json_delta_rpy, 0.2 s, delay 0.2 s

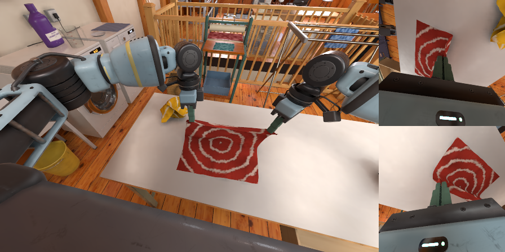R 524 -203 959, -9 12 -99, -73 67 14, 2. L 521 78 955, -17 -12 -98, 98 9 -18, 2. Base. Head 12 50. Camera 186 16 1314, 63 13 -77, 21 -98 0

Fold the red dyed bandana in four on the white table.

{"right": {"position": {"x": 7.3, "y": 3.8, "z": -5.0}, "rotation": {"roll": -0.4, "pitch": -0.6, "yaw": 0.0}, "grip": 0.04}, "left": {"position": {"x": 5.1, "y": 4.2, "z": -5.1}, "rotation": {"roll": -0.4, "pitch": -0.5, "yaw": 0.0}, "grip": 0.00}}
